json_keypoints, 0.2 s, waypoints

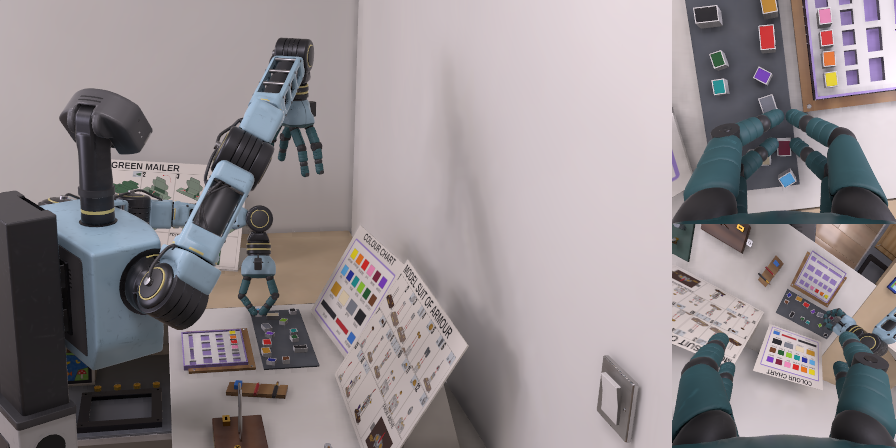R 473 -32 463, 0 0 -100, 0 100 0, 112, tips 19 -66 131, 19 66 131, -19 66 131, -19 -66 131. L 532 180 42, -20 -29 -93, -81 59 -1, 1, tips 19 9 129, 19 -8 128, -19 -14 131, -19 14 131. Base. Camera -627 -1516 931, 60 73 -31, 78 -63 2
{"right": {"points": [473.7, -31.8, 583.2, 473.3, -97.9, 463.4, 473.3, 33.8, 463.1], "thumb": [18.6, -65.9, 131.1], "index": [18.6, 65.7, 131.2], "middle": [-18.6, 65.7, 131.2], "ring": [-18.6, -65.8, 131.2]}, "left": {"points": [556.1, 215.2, 154.3, 523.1, 186.0, 42.1, 540.0, 173.8, 42.3], "thumb": [18.6, 9.3, 129.0], "index": [18.6, -7.8, 128.3], "middle": [-18.6, -13.7, 130.6], "ring": [-18.6, 14.3, 130.7]}, "base": [0.0, 0.0, 0.000]}

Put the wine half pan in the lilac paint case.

{"right": {"points": [472.9, -32.0, 583.5, 472.7, -98.1, 463.7, 472.7, 33.6, 463.4], "thumb": [18.6, -65.8, 131.2], "ring": [-18.6, -65.7, 131.2]}, "left": {"points": [518.9, 190.6, 176.7, 479.9, 156.3, 67.4, 505.8, 138.9, 68.1], "thumb": [18.6, 13.9, 131.2], "index": [18.6, -13.7, 131.5], "middle": [-18.6, -13.8, 131.6], "ring": [-18.6, 13.3, 131.7]}, "base": [-0.1, 0.1, 0.000]}
